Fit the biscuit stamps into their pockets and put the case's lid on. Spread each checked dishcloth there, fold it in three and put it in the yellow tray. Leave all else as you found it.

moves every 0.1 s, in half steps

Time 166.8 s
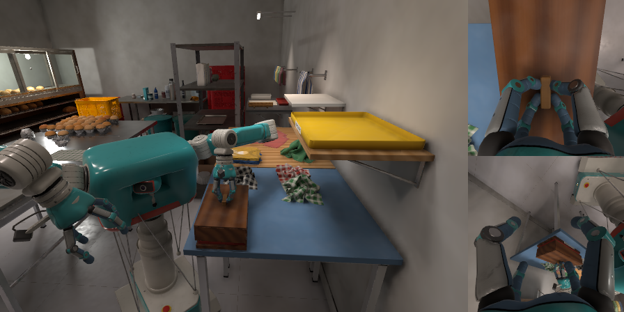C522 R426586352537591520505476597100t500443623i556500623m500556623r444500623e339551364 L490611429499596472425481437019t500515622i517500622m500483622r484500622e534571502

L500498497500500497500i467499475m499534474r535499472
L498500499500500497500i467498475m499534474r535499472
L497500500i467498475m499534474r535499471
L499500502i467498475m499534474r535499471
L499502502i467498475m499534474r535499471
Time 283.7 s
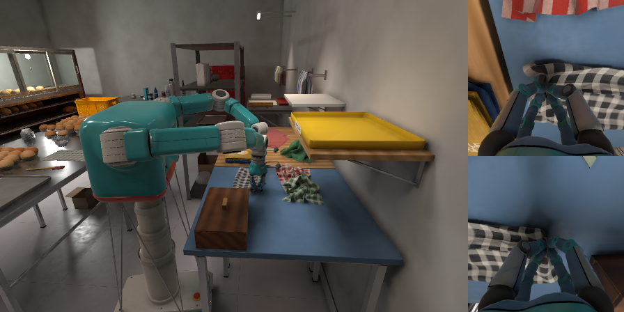C522 R524631483500600500423500437001t500494623i510500623m500508623r493500620e496552421 L530631535500600500563500422003t500507623i508500622m500492623r492500623e478548577

R487460500 L486458502
R484456501 L483454502498500499500
R482458501 L482456504
R479458501498500499500 L480458503
R477458500500500497500 L476458502500498497500
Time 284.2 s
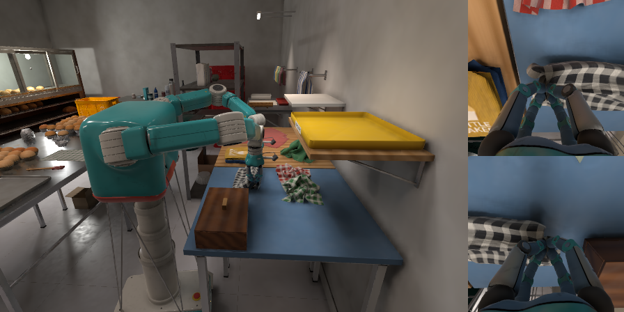C522 R520620484501600500422501437001t500494623i510500623m500508623r493500620e496544419 L526620536501600500563499422003t500507623i508500622m500492623r492500623e475541582

R474460501500500497500 L473458502
R472462501498500496500 L472460504500500497500
R472462501498500496500 L472460504500500497500
R473462502500500497500e492464497 L472462504501500496500
R472462501500500497500 L472462504501500496500
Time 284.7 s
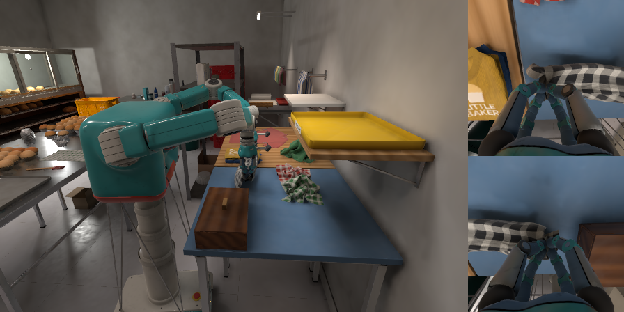C522 R513610485504600500423503437001t500493623i510500623m500508623r493500620e495535418 L519610537504600500563497423003t500507623i508500622m500492623r492500623e470534587

R472464501498500496500 L472462504498500496500
R470464503499500494500 L470462503498500496500
R467466500 L466464505500500497500e475472516
R464468501500500497500 L465468503501500496500
R463472502500500497500 L462470504
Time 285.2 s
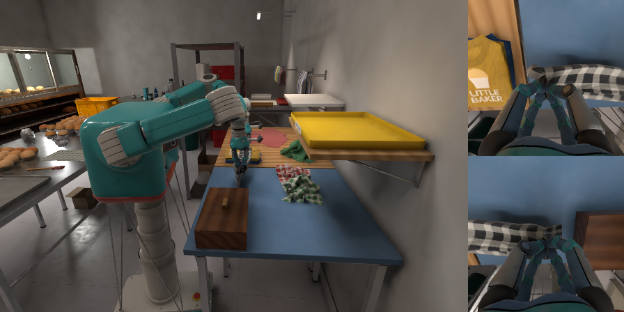C522 R505601485508600500423506437001t500493623i510500623m500508623r493500620e493527417 L511601537508600499563494423003t500507623i508500622m500492623r492500623e463528592

R460476503498500496500 L461474505500500497500
R460476503498500496500 L459474504500500497500
R460476503500500497500 L459474504501500496500
R460476503500500497500 L459474504501500496500
R459476501498500496500 L461476505500500497500
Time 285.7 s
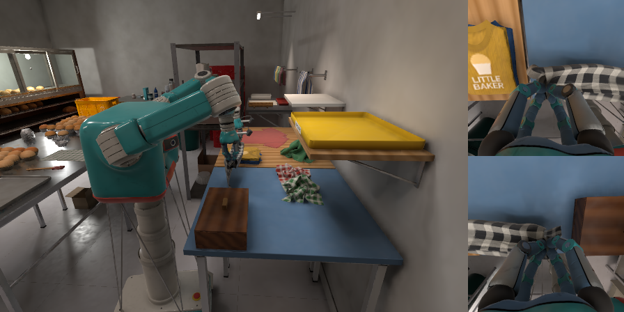C522 R495595487512599499423509437001t500493623i510500623m500508623r493500620e490520418 L500595538512599499563492422003t500507623i508500622m500492623r492500623e455524597

R460478503498500496500 L461476505500500497500
R468482503 L468480503500498497500
R476486502 L476484502500498497500
R487492500498500499500 L488490503
hold
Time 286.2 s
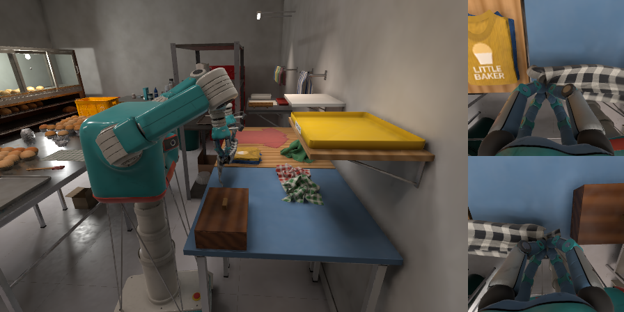C522 R488591487514599499423510437001t500493623i510500623m500508623r493500620e488516420 L493591539514599498563490423003t500507623i508500622m500492623r492500623e450522601

hold
hold
hold
hold
Rt500531474
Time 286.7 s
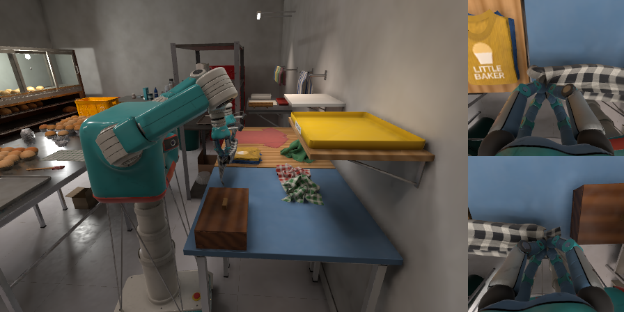C522 R488591487514599498423510437001t500493623i510500623m500508623r493500620e488516420 L493591539514599498563490423003t500507623i508500622m500492623r492500623e450522601

hold
hold
hold
hold
hold
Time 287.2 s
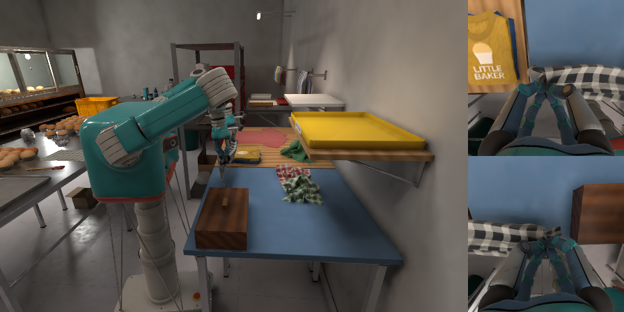C522 R488591487514599498423510437001t500493623i510500623m500508623r493500620e488516420 L493591539514599498563490423003t500507623i508500622m500492623r492500623e450522601

hold
hold
hold
hold
hold
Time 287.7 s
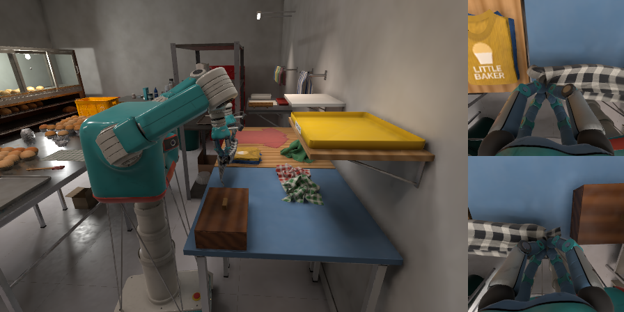C522 R488591487514599498423510437001t500493623i510500623m500508623r493500620e488516420 L493591539514599498563490423003t500507623i508500622m500492623r492500623e450522601

hold
hold
hold
hold
hold
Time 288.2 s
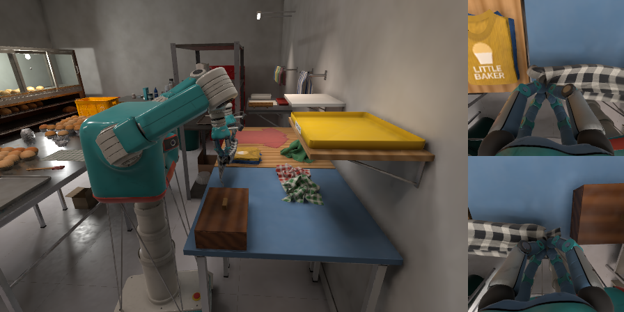C522 R488591487514599498423510437001t500493623i510500623m500508623r493500620e488516420 L493591539514599498563490423003t500507623i508500622m500492623r492500623e450522601

R488500499501500506500 L490498500501500506500
R480502500502500511500 L480500503502500511500
R470504503501500518500 L469504504502500517500
R462506504502498524500 L462506504503500522500
R458508503502498527500 L458506506503502525500e504498495
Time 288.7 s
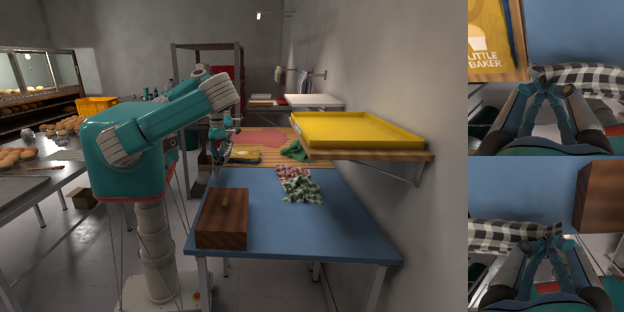C522 R481593488499600500423499437001t500493623i510500623m500508623r493500620e489519419 L486592540499600500563500423003t500507623i508500622m500492623r492500623e450522600

R456508502502500527500 L456506505502502527500e504498495
R455506503502500527500 L456506505502500527500
R455506503502500527500 L456506505503500525500
R458508503502500527500 L456506505505500526500
R458508503502500527500 L456506505504500528500
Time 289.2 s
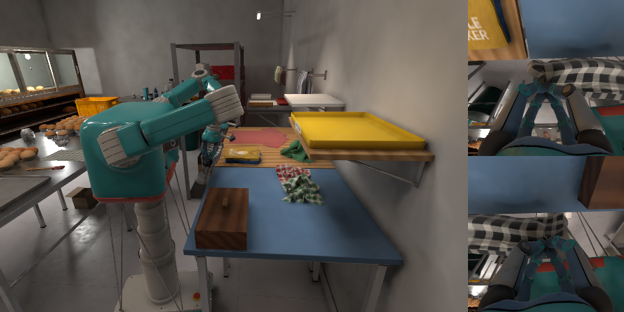C522 R469595489475597503425483436001t500493623i510500623m500508623r493500620e493527418 L474594541476597503561517423003t500508623i508500622m500492623r492500623e452523600

R458510503502500527500 L459508504502500527500
R459512504502500527500 L459512504502500527500
R463518502502500524500 L464518505503500522500
R469524501503500520500 L469524504503500520500r540500461
R476532502502498514500 L476532502502500514500
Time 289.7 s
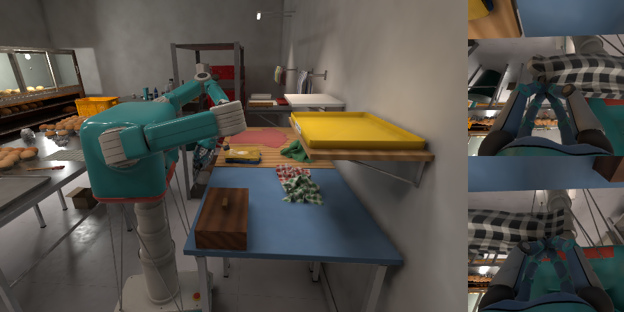C522 R459600490456590505430469436001t500493623i510500623m500508623r493500620e495537418 L465600542456590504556531423003t500508623i508500622m500492623r492500623e455527599

R484540501501498508500 L484538501501500508500
R490544500501500506500 L489542502501500506500
R493542500501500506500 L492542501501500506500e518518493
R496542499501500506500 L494542501
R501542498 L503540500500500503500
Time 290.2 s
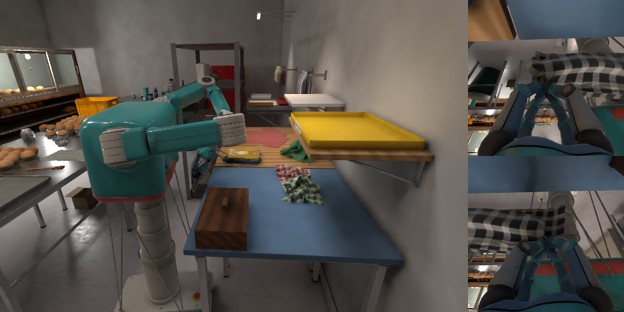C522 R458612490451587505432466435001t500493623i510500623m500508623r493500620e497545418 L463611542452587505554534423003t500508623i508500622m500492623r492500623e459532598

R514536498499500494500 L516534499499500494500
R527526498498500486500 L527526498499502484500
R532518497497500480500 L532516497499500479500
R536512495497500478500 L537510498499500479500
R539508495497500478500 L540506497499500479500
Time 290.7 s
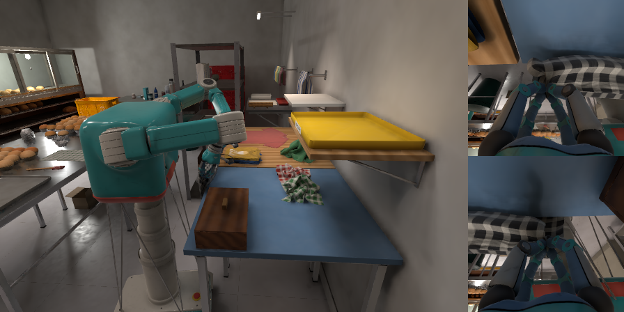C522 R466618489465594504427475436001t500493623i510500623m500508623r493500620e496545420 L472617541465594504558525423003t500508623i508500622m500492623r492500623e461535597

R541506496499500479500 L541506496497500478500
R541504496499500479500 L541504496497500478500
R542504494497500478500 L541504496499500479500
R542504494497500478500 L542502497500500477500
R541502496497500478500 L541502496498500476500
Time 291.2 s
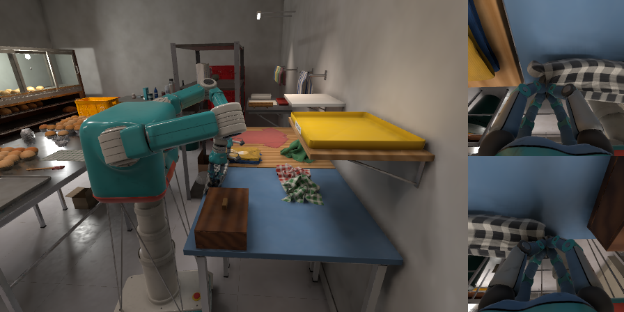C522 R478619488485599502423489437001t500493623i510500623m500508623r493500620e495539421 L484619540485599502562511422003t500507623i508500622m500492623r492500623e461535597

R541502496497500478500 L541502496497500478500e502492494
R541502496499498479500 L540500497499500479500e501496498
R542502494499498479500 L542500497500500477500e502498497
R544502495497500478500 L544500495498500476500e503504500
R542502494497500478500 L541500496497500478500e502506501
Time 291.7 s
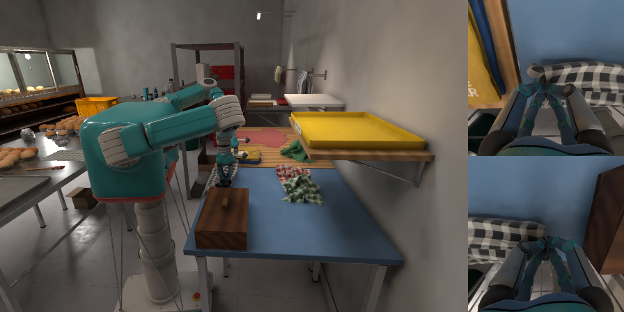C522 R490620487505600500423503436001t500493623i510500623m500508623r493500620e494535422 L496619539505600500563496422003t500507623i507500622m500492623r492500623e462535596

R541500496498500476500 L541500496497500478500r540500460e503506500
R542502494497500478500 L541502496499500479500e505504496
R542500494497500480500 L542500497499500479500
R542502494497500480500 L542500497499500479500
R541500496499500479500 L541500496497500480500
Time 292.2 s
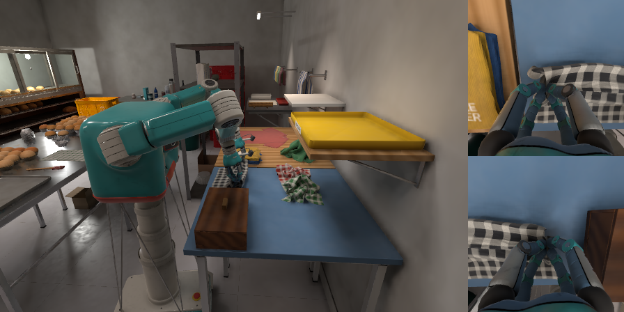C522 R502621486524597498425517436001t500493623i510500623m500508623r493500620e493532424 L508620538524597498561483422003t500507623i507500622m500492623r492500623e463536595

R541500496497500480500 L541500496497500480500
R541500496499500482500 L541500496499500482500
R534500495499500484500 L532500497499500484500
R524500495498500489500e494494511 L524498498500500487500
R511500498498500493500e496496509
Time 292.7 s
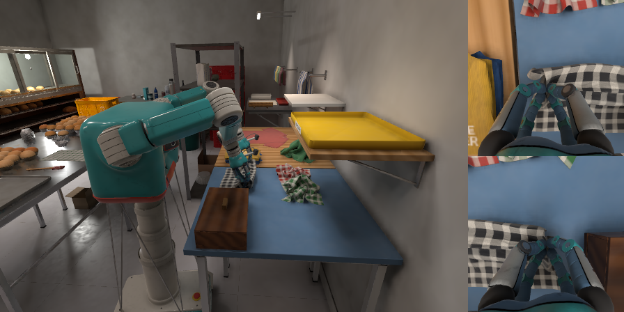C522 R511621485536593497428526436001t500493623i510500623m500508623r493500620e492530426 L517621537537593496558474423003t500507623i507500622m500492623r492500623e464539595

R503498500
hold
L500498500
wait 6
R504502498 L503500500
R508506499 L507504500498498499500
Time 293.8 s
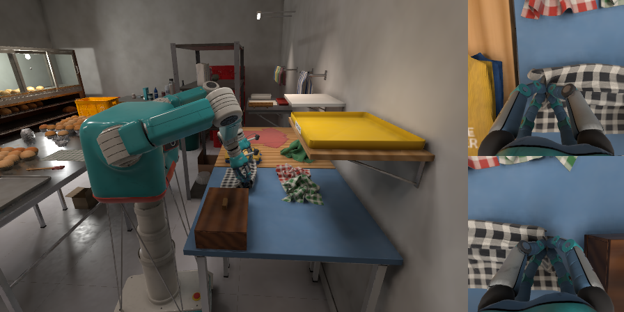C522 R512621485537593497428526436001t500493623i510500623m500508623r493500620e492530427 L517621537537593496558474423003t500507623i507500622m500492623r492500623e465539594

R514508498 L513508500
R515512496 L516510499
R510516497 L510514500
R501520498 L500518500e506508495
R493520500 L492518501e503508500
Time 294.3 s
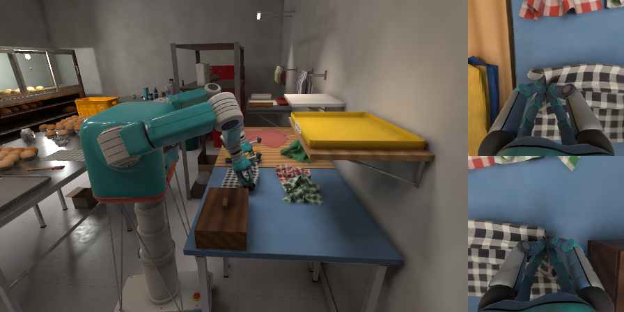C522 R514626484537593496428526436001t500493623i510500623m500508623r493500620e492534427 L520625536537593496558473423003t500507623i507500622m500492623r492500623e466541593

R486518502 L486516502e499510504
R482516501 L480514503e499506502
R480514500500500503500 L479514501499500504500e499504502
R480510500500500507500 L479510501501500508500
R479508501501500508500 L479508504501498508500
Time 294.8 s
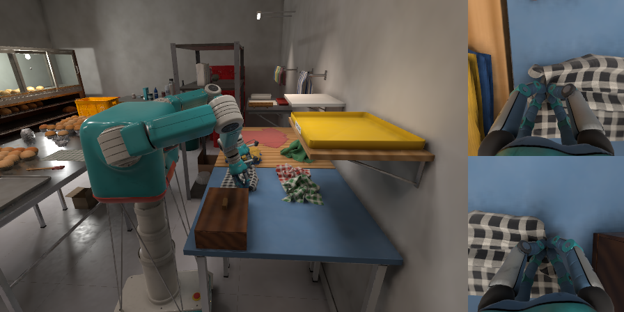C522 R510630485534594497427524436001t500493623i510500623m500508623r493500620e493536428 L515629537534594496559476423003t500507623i507500622m500492623r492500623e466543593

R476510502501500508500 L478510503501500508500
R477510500501500508500 L478508503501500508500
R482508501500500507500 L482506501501500506500
R487504500499500504500 L487504500501500506500
R493502500500500503500 L493500502500500503500
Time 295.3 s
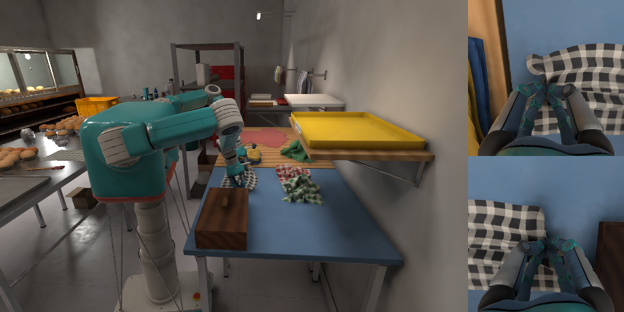C522 R505632485528596497426520436001t500493623i510500623m500508623r493500620e493538428 L510632537528596497561480423003t500507623i507500622m500492623r492500623e466544594

hold
R498498499
L497498500
hold
R504498498499500504500 L503500500501500506500
R508500499500500510500 L510502500502500511500
R517504498501500516500 L516502499502500514500
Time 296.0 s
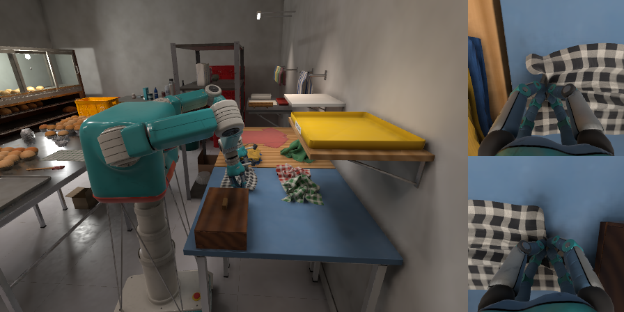C522 R506633485524597498425517436001t500493623i510500623m500508623r493500620e494540427 L511632537524597497561483423003t500507623i507500622m500492623r492500623e467544593

R520504497501500518500 L521502499502498517500
R522500497501500516500 L522502497502500514500
R522500497502500511500 L522500497502500511500
R522500497501500508500 L521498499503500510500
R522498497500500510500 L523498500501500508500
